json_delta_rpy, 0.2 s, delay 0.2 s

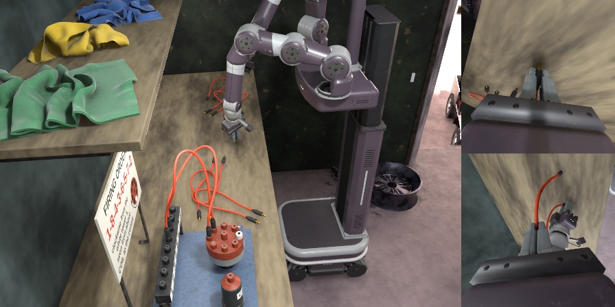R 431 -19 1099, 48 1 -88, -87 9 -48, 6. L 433 26 851, -1 -34 -94, 81 56 -21, 14. Base. Camera 457 1509 1831, 0 -81 -58, -100 4 -6

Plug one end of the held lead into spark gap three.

{"right": {"grip": 0.00}, "left": {"position": {"x": 11.9, "y": 8.0, "z": 34.7}, "rotation": {"roll": 0.3, "pitch": -3.9, "yaw": -2.8}, "grip": 0.00}}
